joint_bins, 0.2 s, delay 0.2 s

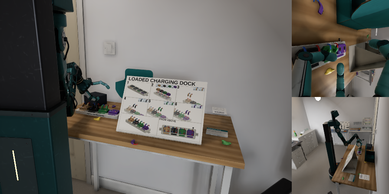R joints -12 18 116 -22 -106 118, 489 -68 103, 8 -77 -64, -67 -51 54, 61, tips 0 -18 137, 70 40 145, -15 9 136. Torso joints 611. Base. Camera -661 -396 446, 96 4 -27, 5 -100 3

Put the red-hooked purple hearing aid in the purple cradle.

129 117 142 132 124 75 117 128 128 128 131 129 128 128 128 128 128 128 128 128
